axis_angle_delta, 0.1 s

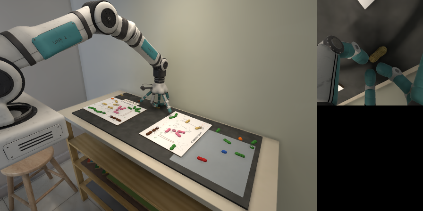R 729 -31 28, -3 -3 -100, 100 -7 -3, 20, tips 0 -18 132, 112 -36 129, 11 14 133, -11 15 132, -113 -37 129. Base. Camera -5 -543 453, 74 52 -43, 58 -81 3

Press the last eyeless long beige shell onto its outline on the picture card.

position: 0.4 -0.1 -0.5; rotation: 0.25 -0.12 -0.96 0.1; gripper: 2.0; thumb: 0.0 0.0 0.0; index: 0.0 0.0 0.0; middle: 0.0 0.0 0.0; ring: 0.0 0.1 0.1; little: 0.0 0.0 0.0
base: 0.0 0.0 0.0
